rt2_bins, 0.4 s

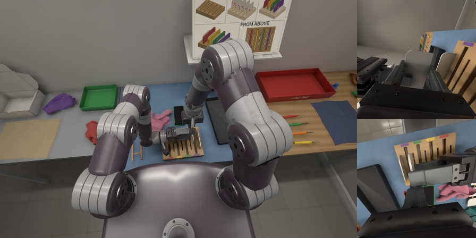R 368 -84 962, 1 0 -100, -7 100 0, 3. L 334 -82 944, 7 -100 0, 1 0 -100, 59. Base. Head -3 60. Camera 9 -3 1672, 49 -3 -87, -5 -100 0

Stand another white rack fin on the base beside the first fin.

0 128 128 128 128 128 128 255 128 128 128 128 128 128 60 128 128 128 128 128
